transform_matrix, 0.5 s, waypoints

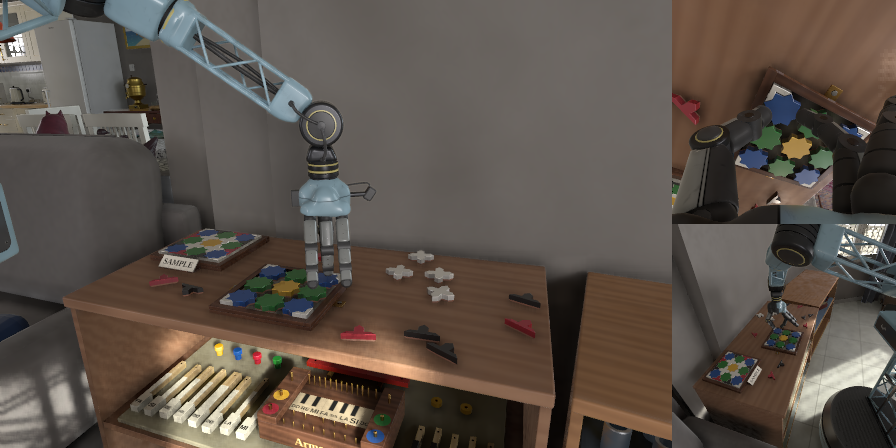R 592 -424 60, -1 0 -100, -100 -8 1, 30, tips 0 -27 176, 30 120 161, 0 25 178, -30 122 159. Base. Camera -278 -477 422, 95 4 -31, 3 -100 -4
matrix: 0.081 -0.997 -0.008 0.592 -0.997 -0.081 -0.001 -0.424 0.000 0.008 -1.000 0.060; gripper: 0.030; thumb: 0.000 -0.027 0.176; index: 0.030 0.120 0.161; middle: 0.000 0.025 0.178; ring: -0.030 0.122 0.159
base: 0.000 0.000 0.000

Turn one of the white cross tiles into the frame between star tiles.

matrix: 0.617 -0.787 0.000 0.605 -0.787 -0.617 -0.002 -0.525 0.002 0.001 -1.000 0.080; gripper: 0.042; thumb: 0.000 -0.033 0.176; index: 0.030 0.125 0.157; middle: 0.000 0.031 0.178; ring: -0.030 0.126 0.156
